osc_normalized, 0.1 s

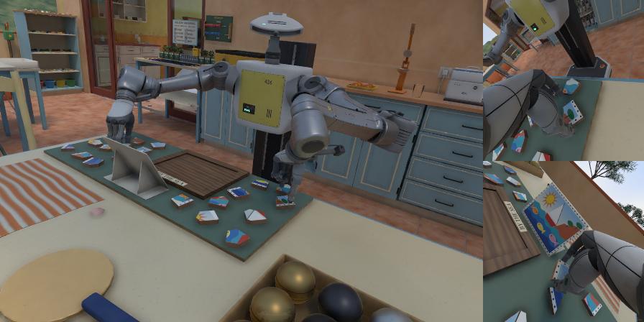R 674 -173 78, 4 2 -100, 86 52 4, 26, tips 13 19 134, 16 76 135, 7 47 72, -11 45 65. L 531 370 55, -2 -1 -100, 67 74 -2, 45, tips 12 -9 134, 16 -93 135, 6 -47 80, -11 -43 72. Base. Camera 1250 690 444, -77 -52 -37, -58 81 8

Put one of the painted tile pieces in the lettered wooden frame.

[-0.072, 0.003, -0.004, 0.006, -0.005, 0.177, 0.79, 0.000, 0.000, 0.000, 0.000, 0.000, 0.000, 0.000, 0.000, 0.000, 0.000, 0.000, 0.000, 0.000, 0.000, 0.000, 0.000, 0.000, 0.000, 0.13, 0.000, 0.000, 0.000, 0.000, 0.000, 0.000, 0.000, 0.000, 0.000, 0.000, 0.000, 0.000, 0.000, 0.000, 0.000]
